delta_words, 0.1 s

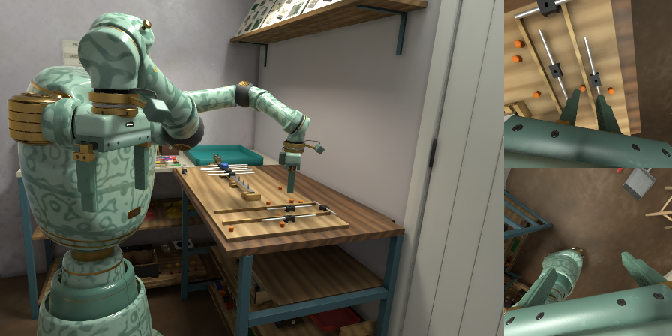R -199 170 514, 0 100 0, -30 0 -96, 110. L 146 313 1088, 0 100 1, -12 1 -99, 28. Base. Camera 440, 1 23 97, 100 -6 0

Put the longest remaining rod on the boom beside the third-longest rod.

R left 1 up 1 away 1 tipaway 0 L away 1 tipaway 0 B502498494
